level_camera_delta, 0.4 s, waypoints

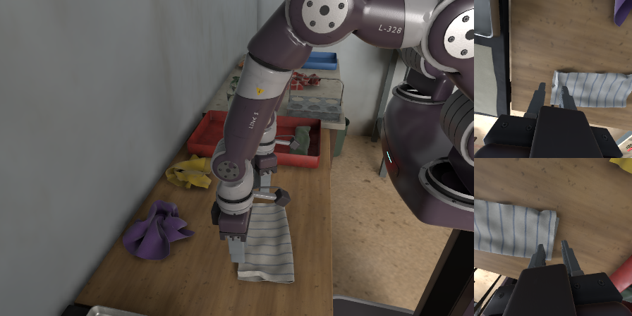R 57 578 731, 0 100 -5, -33 4 94, 34. L -3 535 474, 5 100 -1, 17 0 99, 31. Base. Camera 1419, -1 55 84, 100 2 0

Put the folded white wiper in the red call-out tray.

R505512493497542499500 L500500500 B500500500
